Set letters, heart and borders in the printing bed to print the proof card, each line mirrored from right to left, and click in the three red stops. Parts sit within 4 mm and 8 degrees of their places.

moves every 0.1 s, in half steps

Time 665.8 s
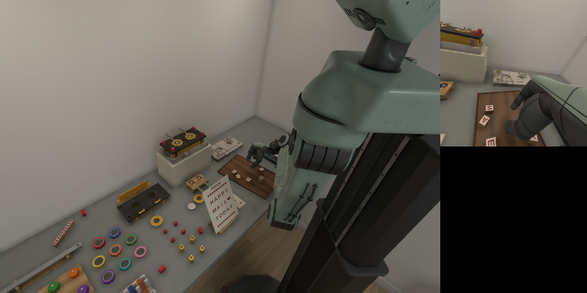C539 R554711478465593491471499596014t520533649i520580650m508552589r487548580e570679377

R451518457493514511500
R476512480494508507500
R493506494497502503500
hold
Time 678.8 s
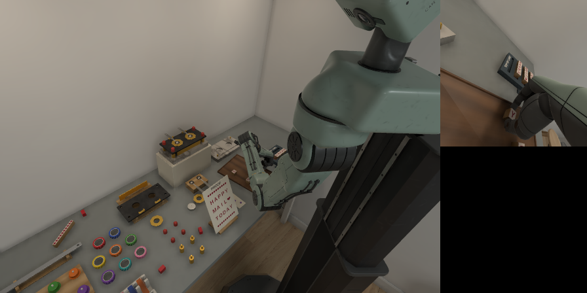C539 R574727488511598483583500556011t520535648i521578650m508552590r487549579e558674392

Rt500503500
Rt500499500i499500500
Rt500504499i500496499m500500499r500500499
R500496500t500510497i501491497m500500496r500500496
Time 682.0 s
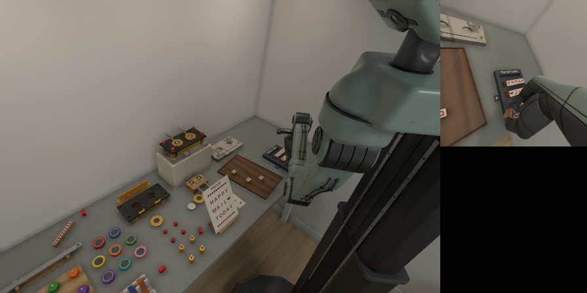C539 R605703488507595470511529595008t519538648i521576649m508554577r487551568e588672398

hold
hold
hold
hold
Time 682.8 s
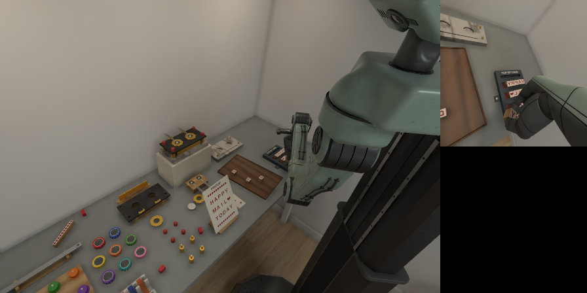C539 R606704489509595471507529596008t519538648i521576649m508554577r487551568e588672398

R512506518508464501500
R515510522510452499500
R519512525512446500500
R521512525514444500500
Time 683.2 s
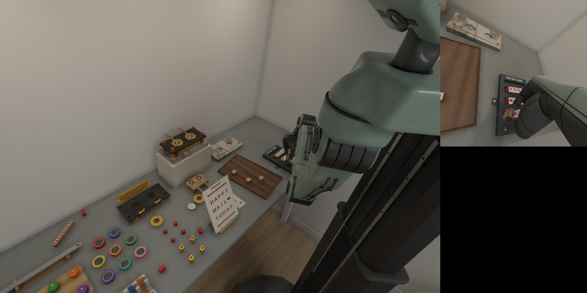C539 R610706494517597482475522594008t521538648i521576649m508555576r487552568e591671399

R519512525514444500500
R519516523514444498500
R518526520516448498500
R514534518516456500500
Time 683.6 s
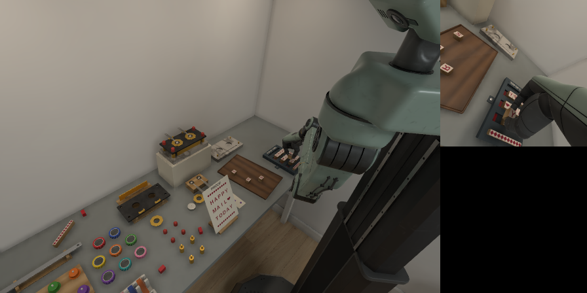C539 R614710500522598501438513577008t521538648i521576649m508555576r487552568e596669400

R511542509510472499500
R506546503t501512497
R500530498500498500500
R498510500
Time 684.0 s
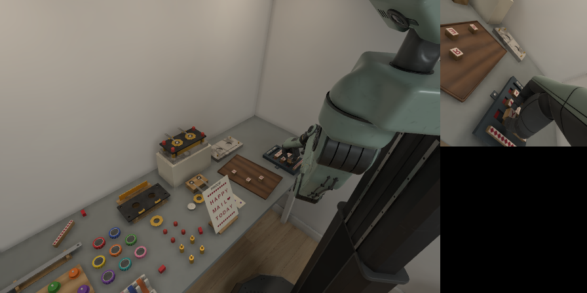C539 R615718501522597507429510569008t521538648i521576649m508555576r487552568e597669400

R500500500
hold
hold
hold
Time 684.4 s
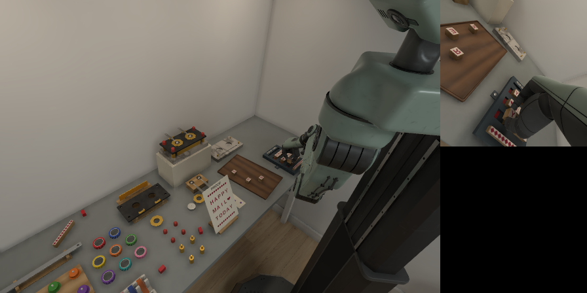C539 R616718501522597508429510569008t520538648i521576649m508555576r487552568e597669400

R502498498500500498500
R504500499500502498500
R504516499
R502530498
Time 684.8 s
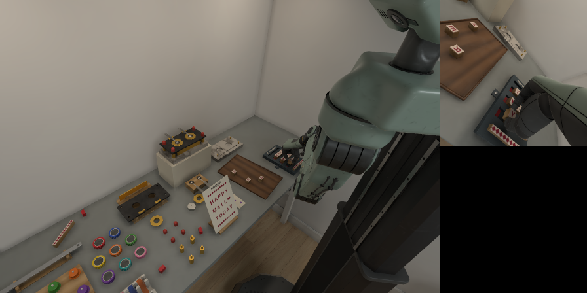C539 R616721501522597507429511570008t520538648i521576649m508555576r487552568e597669400

R500524500
R498512500t500512497
R498504502
R496502501
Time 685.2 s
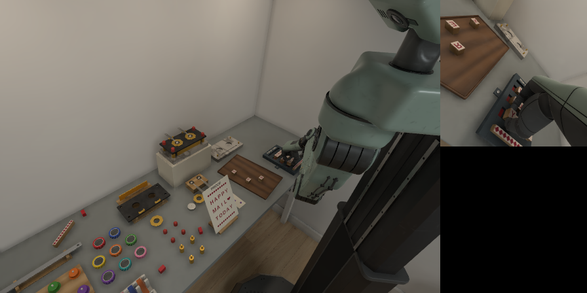C539 R616723501522597507429511570008t520538648i521576649m508555576r487552568e597670400

R500502500505500505500
R502506496509500509500
R506506497509500509500
R508506499509500507500
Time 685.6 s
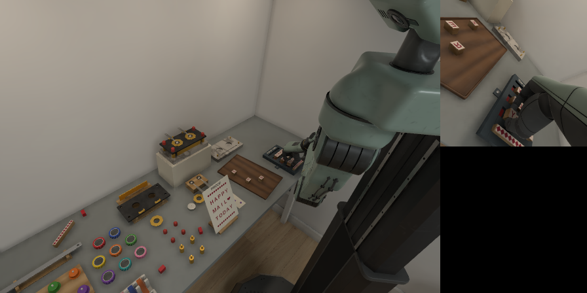C539 R616724501518598512429504570008t519538648i521575649m508555576r487552568e598671397

R506504501505500505500
hold
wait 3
R500500500t501506499i501494499
R500502500t499500500i500499500
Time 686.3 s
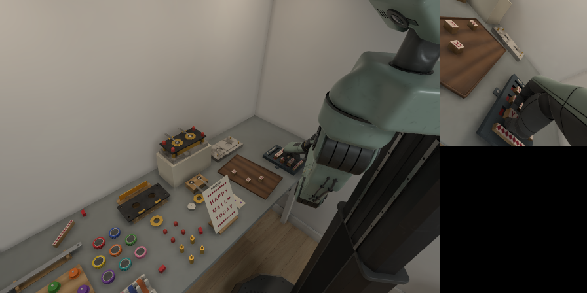C539 R617725501516598514429501571009t520537648i521576650m508555576r487552568e598671397

Rt500499500i500501500
hold
Rt500499500i500501500
hold
Rt500499500i500501500
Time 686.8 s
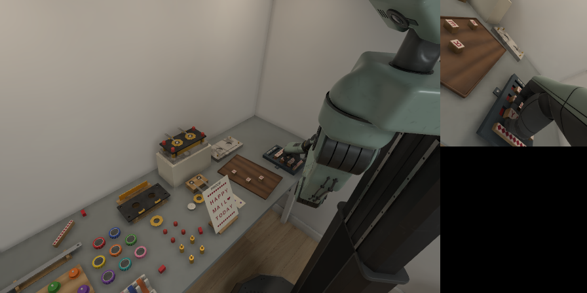C539 R617725501516598515429501571012t520535649i521578650m508555576r487552568e598671397

hold
Rt500499500m500500501r500500501
Rt500498500m500499506r500498505
Rm500499507r500497507
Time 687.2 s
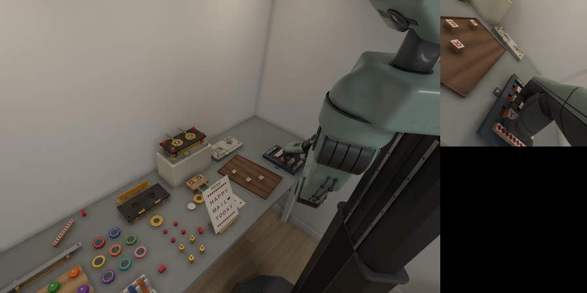C539 R617725501516598515429501571013t519534649i521579650m508554578r487551569e598671397

R500494500t500498500m500500503r500498505
R500474500m500500502
R494450499500498500500i499500500m500500502r500500501
R477428493502494500500i499501500r500500502
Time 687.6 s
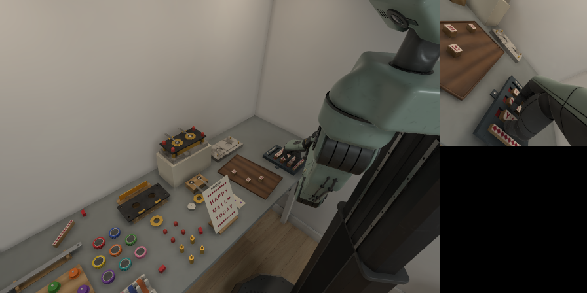C539 R617719501516598515429501570014t519533649i521579650m508553582r487549574e598671397

R453420488504488499500m500500503r500499504
R424430482506482497500
R404444478507476495500m500500503r500500503
R392458474507474495500m500500503
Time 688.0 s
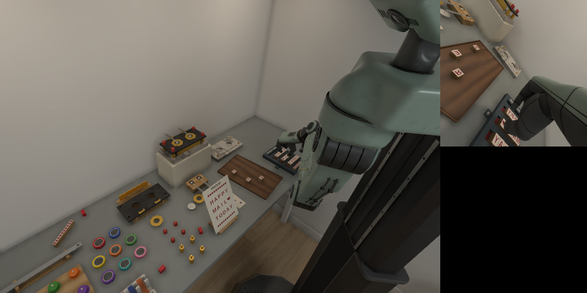C539 R602704498516596522420500560015t519533649i520580650m508553586r487548579e593673394

R390466474509474495500r500500501
R391470472509474495500m500500502
R397472473508474497500m500500502
R414478477508478497500
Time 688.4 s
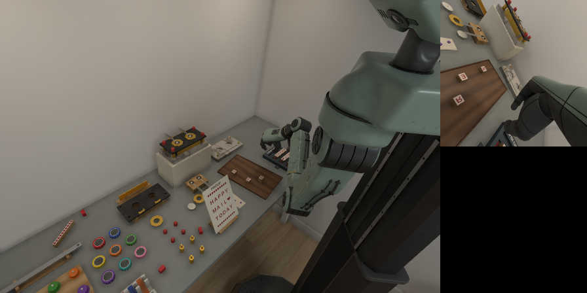C539 R578696493515594532410500544015t519533649i520580650m508553588r487548580e585676389

R440484484506484499500
R469492492
hold
hold
